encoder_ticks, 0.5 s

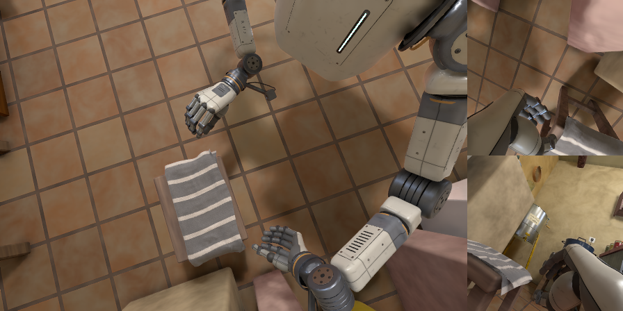R joints -24 33 -44 114 -100 -58 118, 349 -123 329, 83 2 -56, 55 -15 82, 26, tips 15 27 124, 21 67 125, 4 67 125, -12 67 122, -28 69 109. L joints 38 35 -28 81 63 -97 141, 494 180 340, 31 -75 -58, 40 -45 80, 26, tips 15 -26 124, 21 -67 126, 4 -67 126, -12 -68 122, -28 -70 109. Torso joints 60. Camera 431 51 977, -12 -10 -99, -60 80 -1
1772,2421,1542,3343,912,1384,3395,26,15,27,124,21,67,125,4,67,125,-12,67,122,-28,69,109,2480,2450,1732,2972,2769,950,3651,26,15,-26,124,21,-67,126,4,-67,126,-12,-68,122,-28,-70,109,60

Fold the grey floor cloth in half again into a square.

1717,2494,1682,3502,1216,1555,3177,40,15,19,124,21,75,125,4,74,125,-12,75,122,-28,77,109,2339,2520,1752,3211,2690,1063,3696,40,15,-19,125,21,-74,126,4,-75,126,-12,-75,122,-28,-77,109,60
